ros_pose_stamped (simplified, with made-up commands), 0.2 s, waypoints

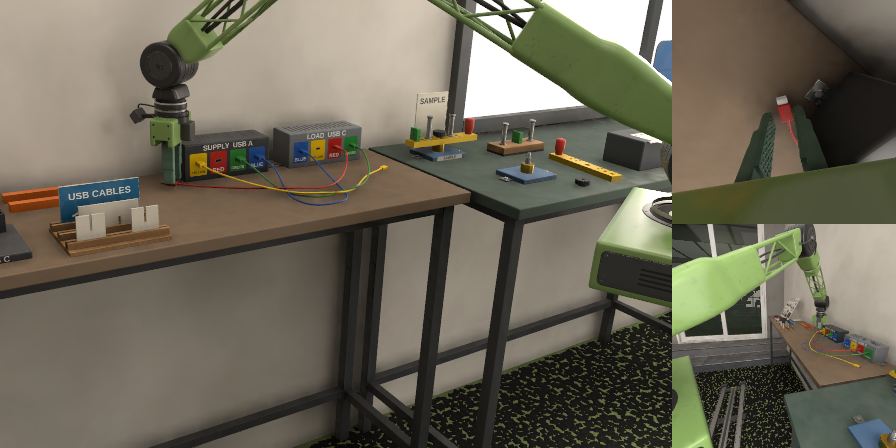R 1018 229 8, 0 0 -100, 35 -94 0, 25. Base. Camera 24 1379 490, 44 -83 -35, -87 -49 5
pose: {position: {x: 1.0182, y: 0.2294, z: 0.0084}, orientation: {x: 0.984, y: 0.179, z: 0.001, w: 0.001}}
gripper: {position: 0.0249}
base: {forward: 0.0000, left: 0.0000, turn_left: 0.000}

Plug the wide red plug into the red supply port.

pose: {position: {x: 1.0182, y: 0.2294, z: -0.0036}, orientation: {x: 0.984, y: 0.176, z: -0.001, w: 0.001}}
base: {forward: 0.0001, left: 0.0001, turn_left: -0.001}
